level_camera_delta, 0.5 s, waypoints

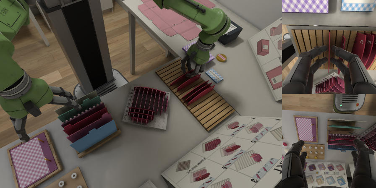R -234 425 177, 0 100 0, 78 0 62, 126, tips 18 -74 147, 18 74 147, -18 74 147, -18 -74 147. L 251 602 491, -9 99 -6, 55 0 -83, 6, tips 18 11 146, 18 -11 146, -18 -10 147, -18 11 147. Base. Camera 654, 3 86 51, 100 -4 0

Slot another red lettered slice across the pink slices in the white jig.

R500500500 L500501500500500500494t500490497i500512495m500513495r500485495
